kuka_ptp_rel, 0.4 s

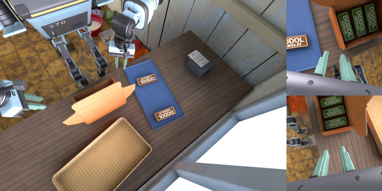R joints 143 45 -91 78 -62 91 -54, 592 -250 236, -1 37 -93, 100 1 -1, 26. L joints 137 35 -90 98 100 -81 33, 555 112 168, 12 -22 -97, -52 -84 13, 26. Torso joints 278. Base. Camera 946 -55 764, -30 27 -91, 55 84 7

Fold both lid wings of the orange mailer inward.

R: PTP_REL {A1 -0.69, A2 -4.61, A3 -0.04, A4 -7.29, A5 -0.31, A6 0.62, A7 -2.19}
L: PTP_REL {A1 -2.68, A2 3.89, A3 4.05, A4 -4.92, A5 2.69, A6 2.31, A7 -22.94}
SET_torso({t1 -1.0})
SET_base({forward -0.3, left 0.2, turn_left 0.00})
